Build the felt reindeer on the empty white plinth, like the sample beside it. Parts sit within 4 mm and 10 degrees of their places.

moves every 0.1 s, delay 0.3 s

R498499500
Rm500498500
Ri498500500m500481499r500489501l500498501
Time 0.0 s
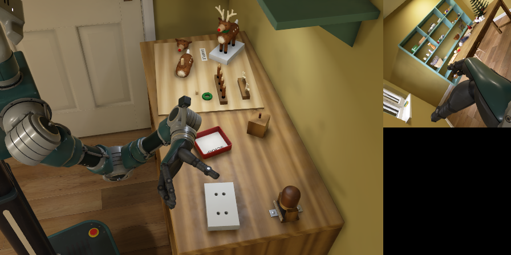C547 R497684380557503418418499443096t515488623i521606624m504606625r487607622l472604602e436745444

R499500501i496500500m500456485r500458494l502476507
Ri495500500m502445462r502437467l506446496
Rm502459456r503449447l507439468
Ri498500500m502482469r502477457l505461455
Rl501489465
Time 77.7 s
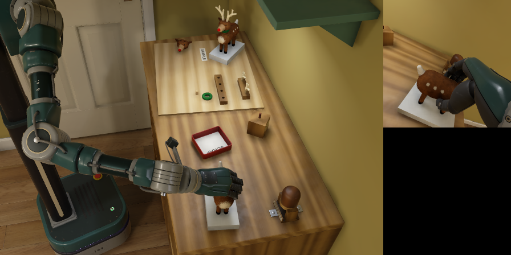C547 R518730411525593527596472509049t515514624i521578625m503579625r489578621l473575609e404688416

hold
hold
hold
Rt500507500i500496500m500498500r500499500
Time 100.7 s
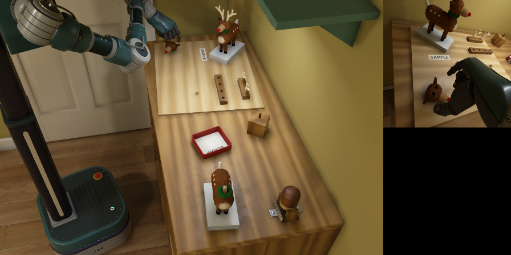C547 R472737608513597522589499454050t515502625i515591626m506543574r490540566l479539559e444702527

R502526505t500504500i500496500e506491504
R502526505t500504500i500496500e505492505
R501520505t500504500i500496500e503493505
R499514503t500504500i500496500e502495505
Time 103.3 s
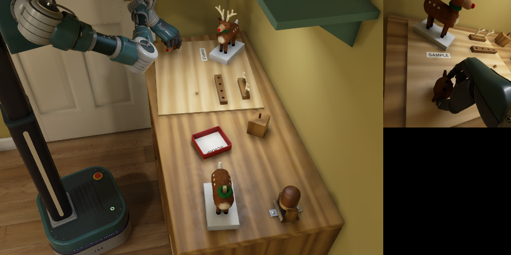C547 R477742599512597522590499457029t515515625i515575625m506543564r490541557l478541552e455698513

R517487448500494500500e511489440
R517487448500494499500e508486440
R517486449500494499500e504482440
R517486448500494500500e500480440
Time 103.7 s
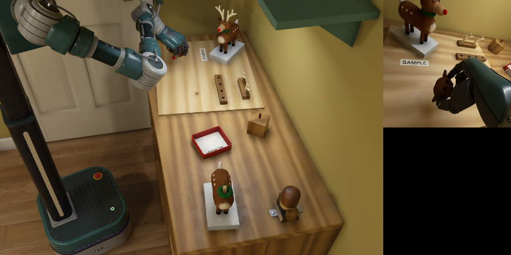C547 R484736577511597524593498464029t515515624i515575625m506544563r490542556l478542551e462694489

R518485449500495500500e496477440
R518485448500495500500e492475441
R517485449500494499500e488472442
R517485448500494500500e484469444
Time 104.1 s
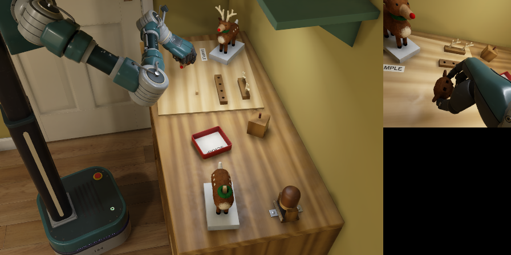C547 R491731556509596525596498472029t515515624i515575625m506544563r490542556l478542551e463687465

R516485448500494500500e481466447
R516484448500495500500e478464451
R515484449500495500500
R515484448500495500500
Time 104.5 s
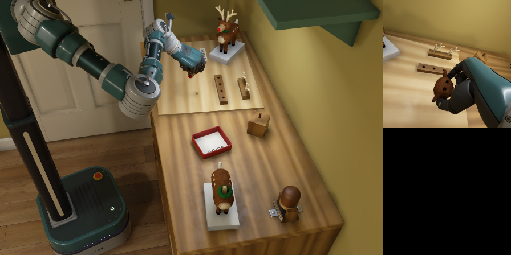C547 R499725535507596526598498480029t515515624i515575625m506544563r490542556l478542551e457674443

R515485448500495500500
R514486447499495500500
R513486447499495500500
R512486447499496500500
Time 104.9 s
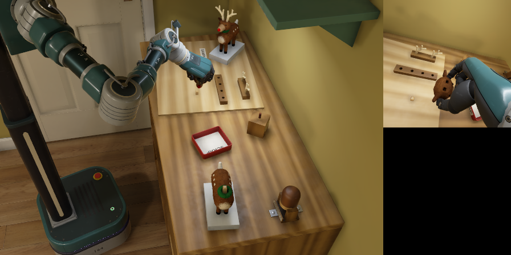C547 R506719514505596527599499487029t515515624i515575625m506544563r490542556l478542551e446660426

R511486447500496500500
R510487446500496500500
R509488445499496500500
R508489445499497500500
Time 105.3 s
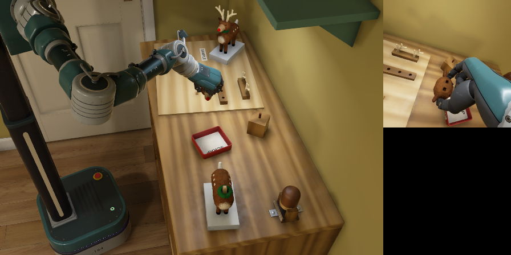C547 R511714492503597526600499493029t515515624i515575625m506544563r490542556l478542551e434647416

R507490446499497500500e480483493
R507491445500497500500
R506492445500497500500
R504493444499497500500
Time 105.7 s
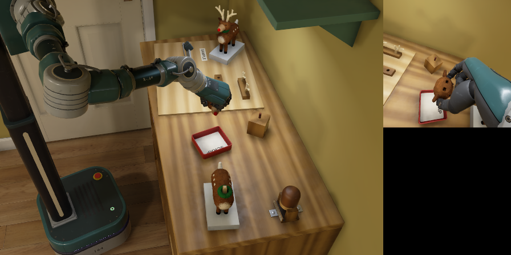C547 R516709470501597526600499498029t515515624i515575625m506544563r490542556l478542551e424637412

R503494445499497500500
R503495445
R502497444500498501500
R501499444499497501500
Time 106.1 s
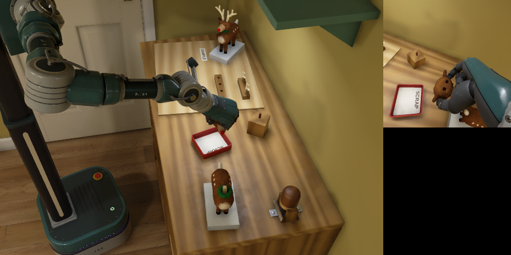C547 R518706447500597525600499502029t515515624i515575625m506544563r490542556l478542551e419633410

R500501445499497500500
R500502448
R499504453
R499506461500499500500
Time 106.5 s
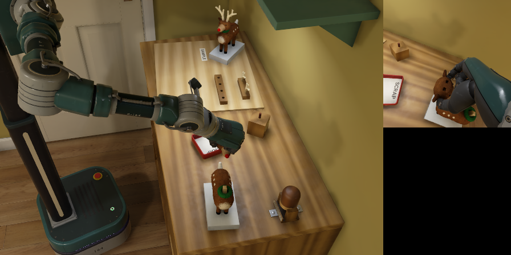C547 R520706423499597525600500505029t515515624i515575625m506544563r490542556l478542551e417636409

R499509473
R499509483499499500500
R499506492
hold
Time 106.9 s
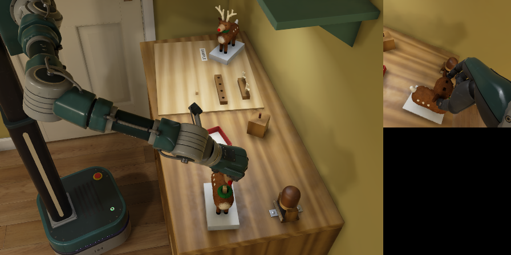C547 R520708405498597526600500507029t514515624i515575625m506544563r490542556l478542551e420640410

hold
hold
hold
hold
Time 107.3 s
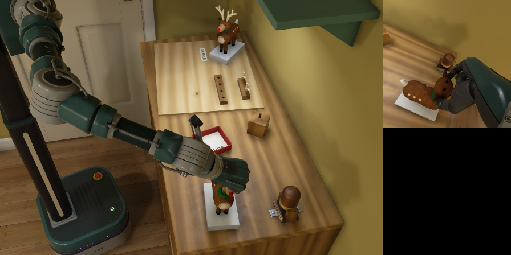C547 R520710402498597525600500507029t514515624i515575625m506544563r490542556l478542551e422641410

R498499502
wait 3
R495500499502501501500
R492500497503503502500
R493499497
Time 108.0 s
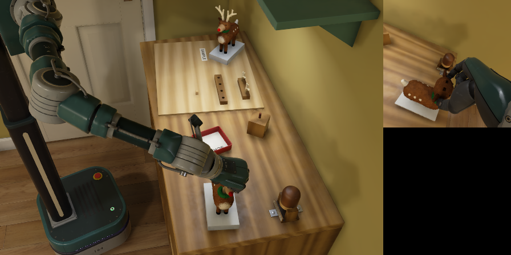C547 R520710402498597525600500507029t514515624i515575625m506544563r490542556l478542551e421641410

hold
hold
hold
hold
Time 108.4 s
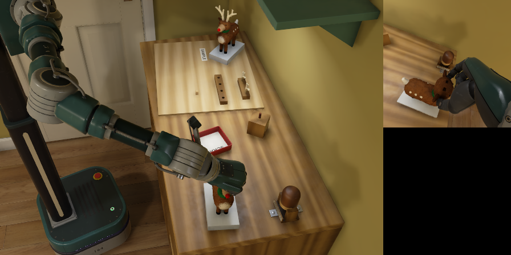C547 R518710401497596527600502505029t514515624i515575625m506544563r490542556l478542551e420641410

R499501501
R499502501499501501500
R500504501
R499505502
R499505501
R498505501
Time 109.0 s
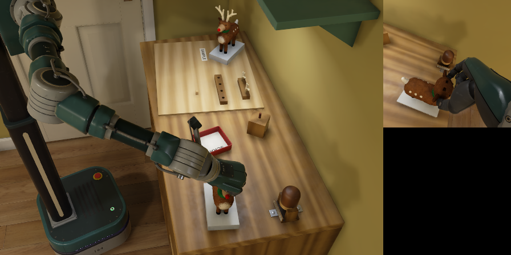C547 R518711401497596527600503504029t514515624i515575625m506544563r490542556l478542551e421641410

R499505501
R499505502
R499505502
R498505501
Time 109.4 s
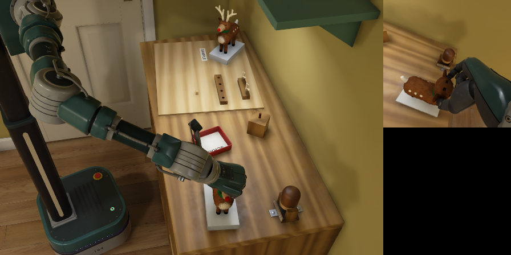C547 R518714401497596526600503504029t514515624i515575625m506544563r490542556l478542551e422642410

R498505501
R499505501
R499504502
R498503502
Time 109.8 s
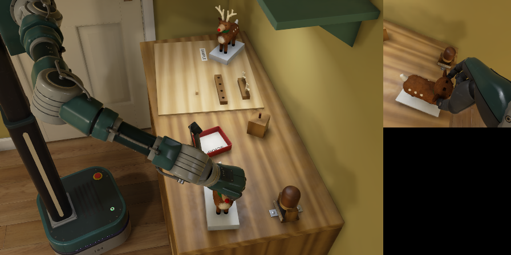C547 R518716400497596526600502504029t514515624i515575625m506544563r490542556l478542551e422642410

R499499501
hold
R499499501
R498499502
